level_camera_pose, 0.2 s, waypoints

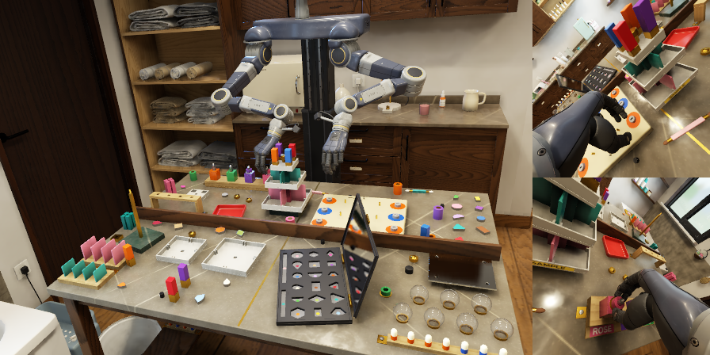R -56 667 1585, -5 100 -2, -75 -5 -66, 18, tips 14 30 124, 24 63 125, 6 63 125, -9 40 61, -21 40 56. L 183 619 1431, -1 100 -3, 51 3 86, 26, tips 15 -26 124, 23 -67 126, 6 -68 126, -10 -40 66, -21 -39 59. Base. Camera 752, -4 40 91, 100 9 0
R486667646495600498425495434018t500500500i500500500m500500500r500500500l500500500 L546655608499600497551503586026t500500500i500500500m500500500r500500500l500500500 B500500500

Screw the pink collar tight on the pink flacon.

R486667646494600502401494490003t503515495i499492498m500492496r499501495l500501497 L546655608499600497551503586027t500500501i500499500l501500500
